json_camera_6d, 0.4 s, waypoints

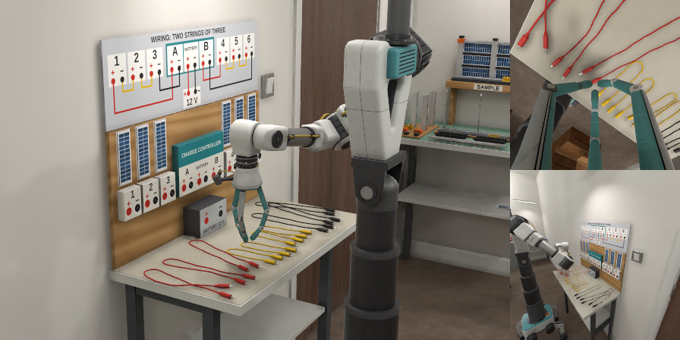R -21 185 2057, 1 96 27, 32 -26 91, 13, tips 0 -13 199, 11 6 200, -11 6 200. Base. Camera 1631, 0 -96 -27
{"arm": {"position": [-0.021, 0.185, 2.057], "rotation": [-0.947, -0.082, 0.310, 0.321, -0.257, 0.912], "gripper": 0.013, "thumb": [0.000, -0.013, 0.199], "index": [0.011, 0.006, 0.200], "middle": [-0.011, 0.006, 0.200]}, "base": [0.000, 0.000, 0.000]}

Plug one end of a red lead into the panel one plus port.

{"arm": {"position": [-0.041, 0.258, 2.069], "rotation": [-0.654, -0.212, 0.726, 0.756, -0.174, 0.631], "gripper": 0.013, "thumb": [0.000, -0.013, 0.200], "index": [0.011, 0.006, 0.200], "middle": [-0.011, 0.006, 0.200]}, "base": [0.000, 0.000, 0.000]}
